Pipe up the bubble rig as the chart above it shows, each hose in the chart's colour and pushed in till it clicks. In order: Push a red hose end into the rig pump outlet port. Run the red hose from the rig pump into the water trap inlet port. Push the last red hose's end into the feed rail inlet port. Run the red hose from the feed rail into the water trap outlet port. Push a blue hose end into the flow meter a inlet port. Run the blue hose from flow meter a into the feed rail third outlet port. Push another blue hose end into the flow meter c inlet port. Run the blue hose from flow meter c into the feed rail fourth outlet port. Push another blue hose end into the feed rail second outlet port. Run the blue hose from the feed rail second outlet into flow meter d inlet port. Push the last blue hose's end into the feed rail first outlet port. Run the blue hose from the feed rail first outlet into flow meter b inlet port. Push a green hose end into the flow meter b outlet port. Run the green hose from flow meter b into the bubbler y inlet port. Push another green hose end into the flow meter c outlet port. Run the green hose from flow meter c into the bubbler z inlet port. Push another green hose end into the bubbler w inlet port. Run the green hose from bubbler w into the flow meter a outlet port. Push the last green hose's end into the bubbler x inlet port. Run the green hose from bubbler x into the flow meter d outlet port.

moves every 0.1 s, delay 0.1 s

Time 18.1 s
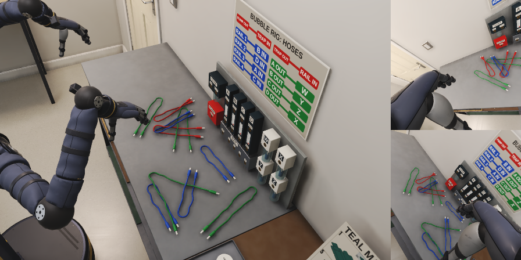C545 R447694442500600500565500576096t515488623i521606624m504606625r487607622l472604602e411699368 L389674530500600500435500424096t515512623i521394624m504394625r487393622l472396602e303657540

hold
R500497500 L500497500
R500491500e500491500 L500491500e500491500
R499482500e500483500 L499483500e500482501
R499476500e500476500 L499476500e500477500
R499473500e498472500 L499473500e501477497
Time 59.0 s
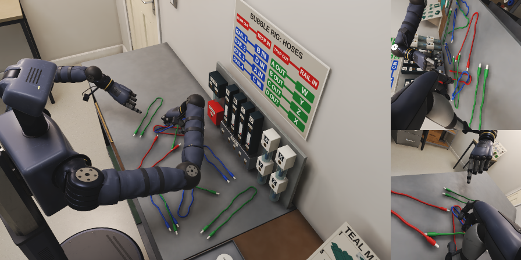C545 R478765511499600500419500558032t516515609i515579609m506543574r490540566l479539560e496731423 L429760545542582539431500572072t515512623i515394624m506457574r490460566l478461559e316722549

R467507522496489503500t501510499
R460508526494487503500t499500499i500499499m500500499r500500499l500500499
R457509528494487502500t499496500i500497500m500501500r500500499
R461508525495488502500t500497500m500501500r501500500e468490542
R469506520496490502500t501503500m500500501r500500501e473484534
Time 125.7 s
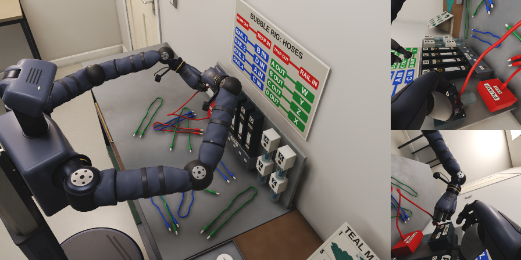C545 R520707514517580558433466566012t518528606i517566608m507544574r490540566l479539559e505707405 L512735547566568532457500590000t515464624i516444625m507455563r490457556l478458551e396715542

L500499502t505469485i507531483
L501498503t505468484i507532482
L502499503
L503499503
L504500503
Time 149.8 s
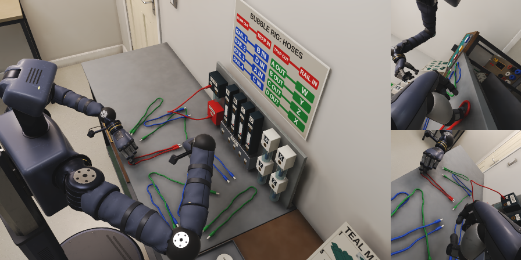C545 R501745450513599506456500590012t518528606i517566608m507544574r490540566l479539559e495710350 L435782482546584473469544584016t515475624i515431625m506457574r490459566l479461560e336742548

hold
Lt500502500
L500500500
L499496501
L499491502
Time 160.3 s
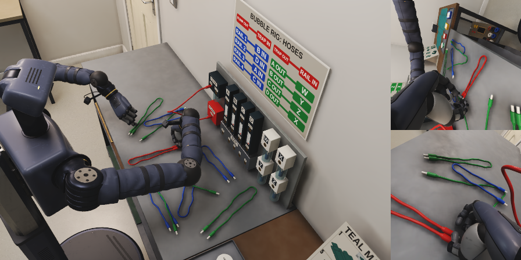C545 R481788510495596473460523589006t518532605i518563608m506544575r490540566l479539560e497728423 L436755515554582519466500594016t515475624i515431625m506457574r490460566l479461560e329719554

R499504498t500493504
R498503498
R498503497t500494504
R496504496
R495505496
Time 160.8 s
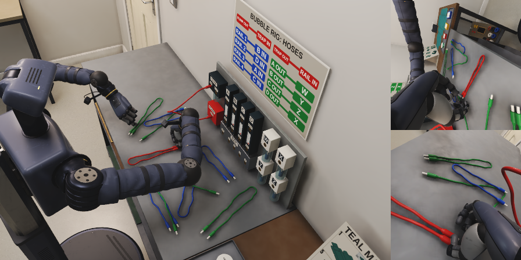C545 R481788509495596473460523589014t516526607i518565608m506544575r490540566l479539560e497728423 L436755515554582519466500594016t515475624i515431625m506457574r490460566l479461560e329719554

R496506497t502499502
Rt501501500
R499502498t500502499i499501500
Rt500502499
Rt500502499
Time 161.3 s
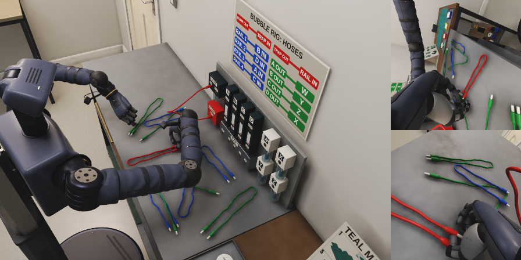C545 R479789509495596473460522589014t518526608i518565607m506544575r490540566l479539560e497728422 L436755515554582519466500594016t515475624i515431625m506457574r490460566l479461560e329719554

Rt500502499i500500501
hold
hold
hold
R501502500t500504499i500495500
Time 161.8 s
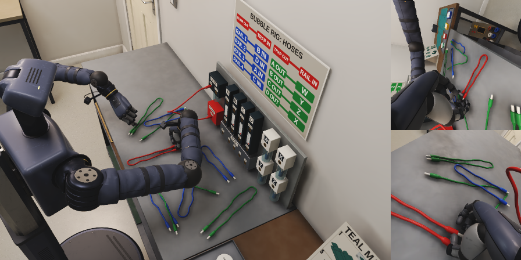C545 R479789508495596474460522589012t517528607i517566608m506544575r490540566l479539560e497728422 L436755515554582519466500594016t515475624i515431625m506457574r490460566l479461560e329719554

hold
Rt500504500i501495500
Ri501495500
R501501499t500502500i501495500
R501500499t500502500i500495500
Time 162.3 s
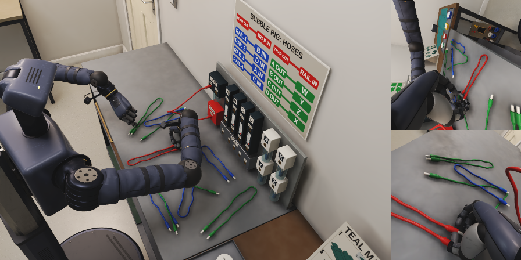C545 R479789509495596474460522589005t518533607i518560608m506544575r490540566l479539560e497728422 L436755515554582519466500594016t515475624i515431625m506457574r490460566l479461560e329719554

R500499499t500503500i500495500
R500498500t500499500i500498500
R499495501t500501498i500498498m500500499
R497492502502500500500t501504497i501496497m500500497r500500497l500500498
R496493506505499502500t501505497i501496497l501500497
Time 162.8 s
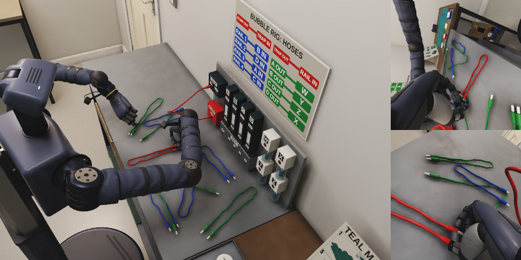C545 R479788509495596473460523589002t517533606i519556608m506544574r490540566l479539560e497728422 L436755515554582519466500594016t515475624i515431625m506457574r490460566l479461560e329719554

R495496509508500504500t500506497i501494497m500500497r500500497
R495498511509500504500m500500497r500500497l501501497e500505496
R495499512509500504500m500500497r500500497e499505497
R495502511509500504500m500500497r500500497l500500498
R495505510508500503500m500500497r500500497l500500498
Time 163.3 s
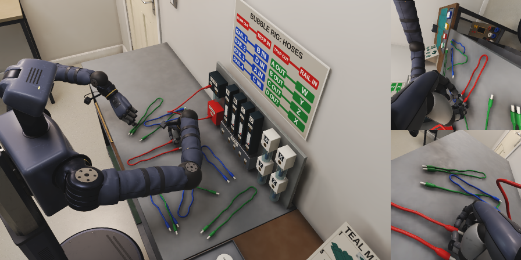C545 R476786515488599488458507591001t517534606i518556608m507544569r490540560l479540555e497731421 L436755515554582519466500594016t515475624i515431625m506457574r490460566l479461560e329719554

R498507505505500502500
R500507502t501505498m500500497r500501498l500501498
R500505500
hold
Rm500501498r499501499l500501499
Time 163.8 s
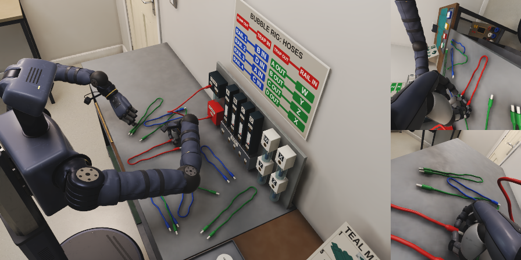C545 R475789517486599494458500591001t517534607i519556608m507544565r491541558l479541552e496734420 L436755515554582519466500594016t515475624i515431625m506457574r490460566l479461560e329719554

hold
Rt501504498i501495498r500501499
Rt500501499i500498499m500499501r501500500
Rt500499500i500501500l500499501
Rt500497500i500502500r500499501
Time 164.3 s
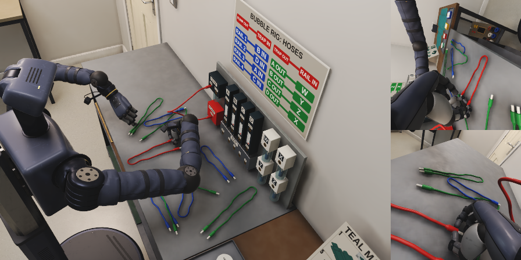C545 R475789517486599493458500591002t517534607i518556608m507545563r490542556l478542551e496734420 L436755515554582519466500594016t515475624i515431625m506457574r490460566l479461560e329719554

Rt500496501i500504500
Rt500495500i499507500m500500501r500500501
Rt500499500m500500505r500499502l501498502
Rm500500506r499501504l501498503
Rm500500506r499500504l501499505
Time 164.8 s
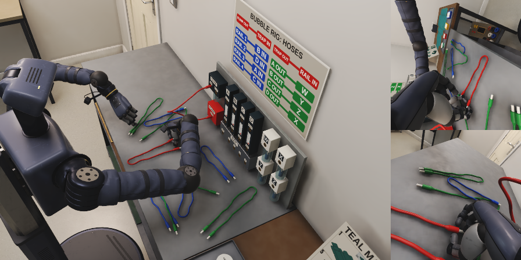C545 R475789517486599493458500591009t517529607i518563608m507544567r491540559l479539554e496734420 L436755515554582519466500594016t515475624i515431625m506457574r490460566l479461560e329719554

R500501500m500500505l500500504
R500502500r500500502
R500503500r500500502l500500502
R500503500m500500501r500500502
R500502500r500500502
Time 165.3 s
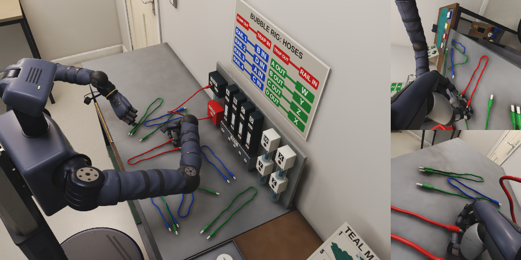C545 R475790517486599493458500591009t517530607i518564608m507543573r490541563l478539558e496734420 L436755515554582519466500594016t515475624i515431625m506457574r490460566l479461560e329719554

Rr500500502
hold
Ri500499500
Rt500504500i500495500
R501502500t500505500i501495500
R502501501i501495500
Ri501495500
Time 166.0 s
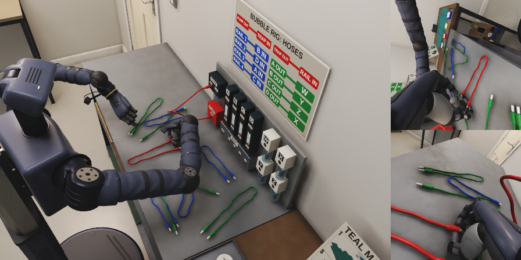C545 R475790517486599494458500591004t518533606i518560608m507543574r490541566l478539559e495734420 L436755515554582519466500594016t515475624i515431625m506457574r490460566l479461560e329719554

Rt500498500i500499500
Rt500500498i500498498m500500499r500500499
Rt500503497i500496497m500500497r500500497l501500497
Rt501504498
R500499500t501505499i501495499m500500497r500500497
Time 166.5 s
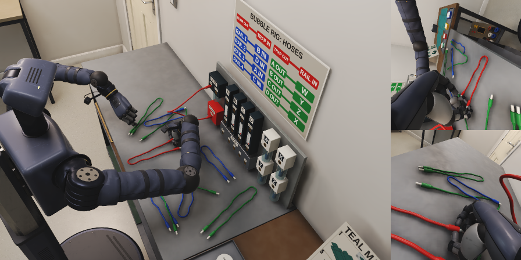C545 R476790517486599493458500591002t518534605i519557607m507543572r490541565l479539558e495734421 L436755515554582519466500594016t515475624i515431625m506457574r490460566l479461560e329719554

R500494500m500500497r500500497l501501497
R499487499t500503499i501497499m500500497
R499482499t500502499i500499499m500500497r500500497l500501498
R499482499r500501498
R499489500m500501499
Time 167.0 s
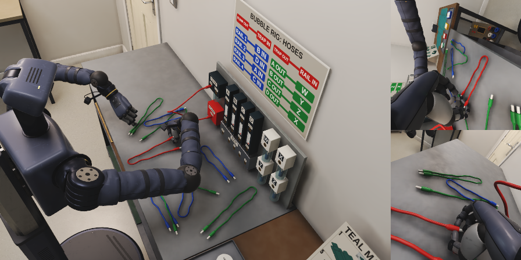C545 R475785517486599494458500591002t518534606i519557608m507544567r490541560l479540554e497732420 L436755515554582519466500594016t515475624i515431625m506457574r490460566l479461560e329719554

hold
hold
hold
R501497493i501497499m500500501r500500501l500500501 L504501496t500497500i500504500
R501494485t500505498i501494498m499500500r500501500l500501500 L510503492501499498500t501494499i501506499m500500499
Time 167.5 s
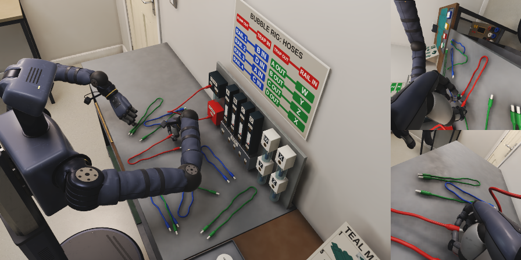C545 R475783517486599493458500591002t518534606i518558608m507544567r490541559l479540554e497731420 L436755515554582519466500594016t515475624i515431625m506457574r490460566l479461560e329719554

R503491476t500506497i501493497m500500498r500501498l500501499 L516505487501498497500t500498500i500502500m499500500
R504489470500499500500t500507497i501493497m500500497l500501498e511492472 L521506483502498496500t500493499i500506499m500500499r500500499l500500499
R504488468r499501498l500501498 L527508479502497494500t501485495i502515495m500500497r500500497l500500498
R503489470t501509496i502492496m500501498r499501498 L531510476503496493500t500498500i500503500m500500501r499500500l500499500
R502492476499499501500t501511495i502491495 L532510475503496493500t500507502i499493502r500500501l500500501
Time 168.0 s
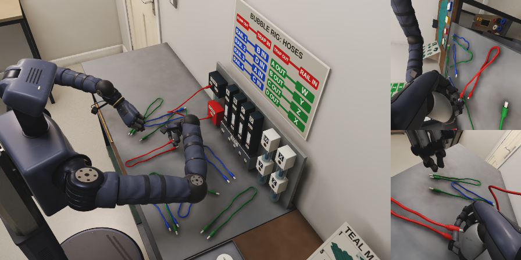C545 R477777501486599494458500591001t518534606i519556608m507545564r490543557l478542552e502728405 L449759506560576525461500592000t516462622i517444623m506457572r490460564l478461558e344726555

R502495484t501512494i501489494 L532510475503497493500t499510503r500500502
R501497493t501511495i501490495l500500499 L528508479502497494500
Rt501507497i501494497m500500499 L522507483502497495500
L515505488
L510503492501499498500
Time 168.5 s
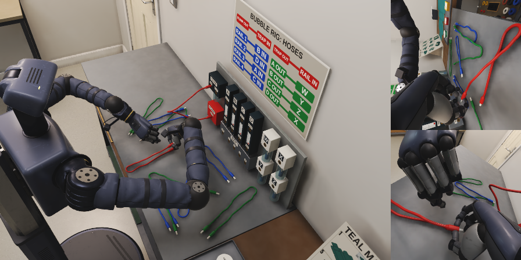C545 R478775497486599493457500590001t518535606i519556608m507545563r489543556l478542551e503727401 L462763496565569531457500590011t515472625i515435625m506457575r490460566l478461560e358735551

hold
L501500499
hold
hold
L503503499501500497500
L507507497502499495500
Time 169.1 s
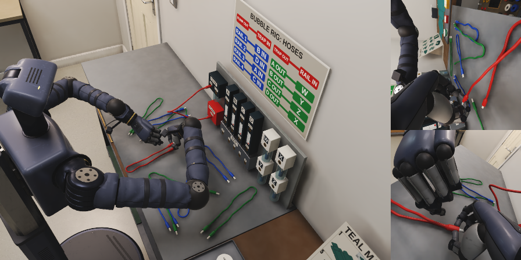C545 R478775497486599493457500590001t518535606i519556608m507545562r489543556l478542551e503727401 L464763495566568532456500590011t515472625i515435625m506457575r490460566l478461560e361738550

L512511495504497493500
L515513494505496491500
L515516496504497492500
L513517498503498494500
L509514500502499496500
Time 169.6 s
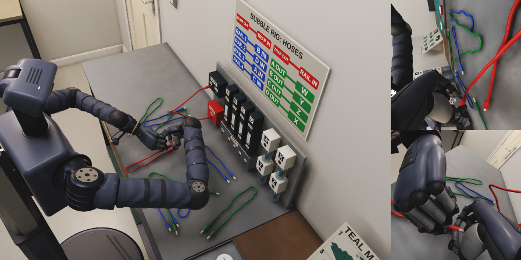C545 R478775497486599493457500590001t518535606i519556608m507545562r489543556l478542551e503727401 L472770493572557539452500588011t515472625i515435625m506457575r490460566l478461560e363748544

L505509501
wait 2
L500500500
hold
Lt500495500i500503500
Lt500494500i500504500
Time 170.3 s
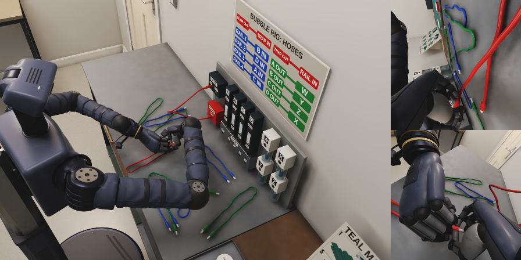C545 R478775497486599493457500590001t518535606i519556608m507545562r489543556l478542551e503727401 L474773494573554541452500587010t515471625i515436625m506457575r490460566l478461560e364751542

Lt500494500i500505500
L500499500t500495500i500505500
Lt500499500i501505500
Li501505500
Lt500495499i500503499m500500499
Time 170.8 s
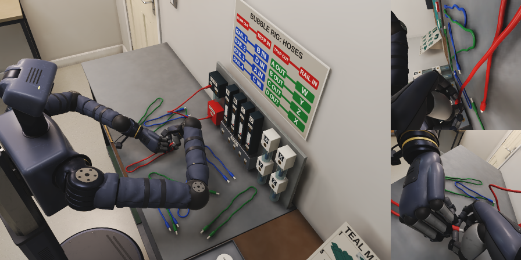C545 R478775497486599493457500590001t518535606i519556608m507545562r489543556l478542551e503727401 L474773494573554541452500587002t515466625i516442626m506457575r490460566l478461560e364751542

Lt501490497i501506497m500500497r500499498l501499498
Lt501486495i501509496r500500497
L500500500t501488496m500500497r500500497l501500497
Lm500500497r500500497l501500497
Lt500489497m500500497r500500497
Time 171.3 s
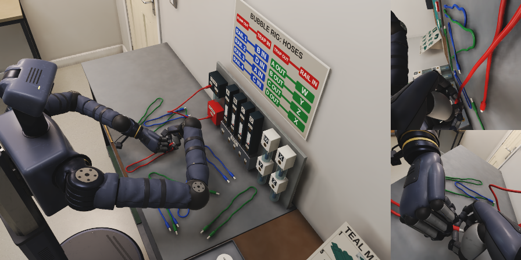C545 R478775497486599493457500590001t518535606i519556608m507545562r489543556l478542551e503727401 L474773494573554541451500587000t516464624i516443625m506456571r490460563l479461556e364751542

Lm500500497r500500497l500500498
Lm500500497r500500497l500500498
hold
Lm500500497r500499497l500499498
hold
Lt501486495i502512496m500500497
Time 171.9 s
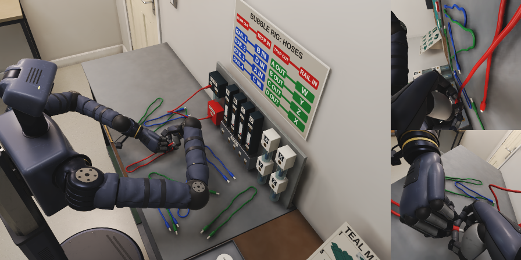C545 R478775497486599493457500590001t518535606i519556608m507545562r489543556l478542551e503727401 L474773494573554541451500587000t516464624i516443625m506456566r490460558l479460553e364751542

Lt502477491i504520491m500499498r499498499l500499499
Lt503472488i505525488
hold
Li505525488r500499499
Lm500500499
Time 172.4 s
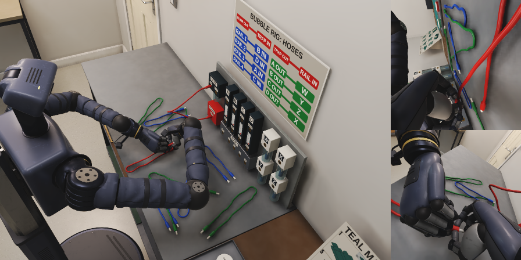C545 R478775497486599493457500590001t518535606i519556608m507545562r489543556l478542551e503727401 L474773494573554541451500587000t516463624i516444625m506455563r490457556l478459551e364751542

hold
Lt502479492i504519492
Lt500493498i501507498m500500501
Rt501508496i501493497 Lt500501500i498499500m500500501
Rt502510495i502492496 Lt500503500i495495500
Rt502511494i502490494 Lt501504500i498495500
